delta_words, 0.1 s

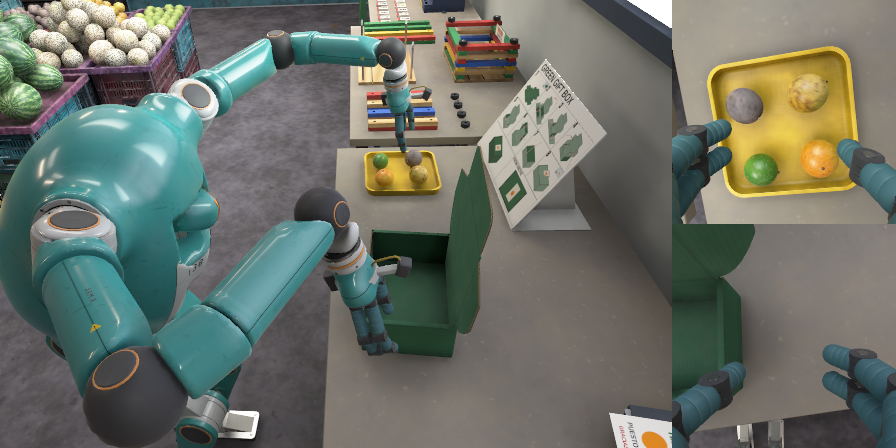R 53 610 499, 37 93 -4, -13 1 -99, 59, tips 0 -39 145, 12 38 147, -12 38 146. L 160 652 1173, 20 98 6, -21 11 -97, 82, tips 0 50 145, 12 -48 147, -12 -49 147. Base. Camera 790, -2 63 78, 100 4 0

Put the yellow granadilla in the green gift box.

R right 0 open 1t500500500i500500501m500500500 L right 2 down 2 near 2 cw 2 open 2t500502500i500497500m500498500 B500500500
